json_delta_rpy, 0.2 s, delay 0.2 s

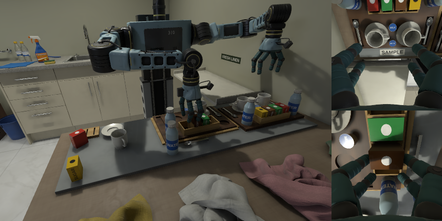R 448 -1 93, 0 2 -100, 100 -1 0, 47, tips 18 -32 131, 19 31 131, -19 28 131, -19 -27 131. L 390 398 222, 0 0 -100, -5 -100 0, 79, tips 19 48 131, 19 -47 132, -19 -48 131, -19 48 131. Base. Camera 984 -259 420, -86 25 -45, 30 95 -4

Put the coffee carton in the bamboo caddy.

{"right": {"position": {"x": 0.8, "y": 0.0, "z": -9.1}, "grip": 0.28}}
